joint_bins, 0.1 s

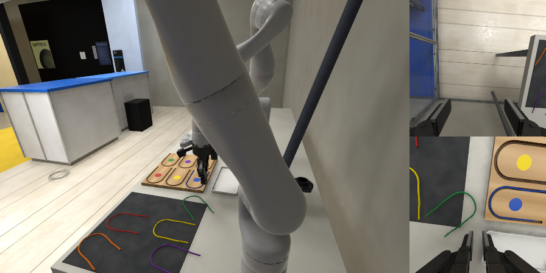R joints 93 36 51 119 -40 45 -13, 264 -13 90, 0 0 -100, 7 -100 0, 16. L joints -24 27 18 88 -9 67 -137, 446 606 228, 0 0 -100, 0 -100 0, 85. Camera 97 656 524, 21 -91 -36, -98 -21 -4

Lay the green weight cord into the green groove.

134 132 132 125 123 131 108 47 128 128 128 128 128 128 128 255
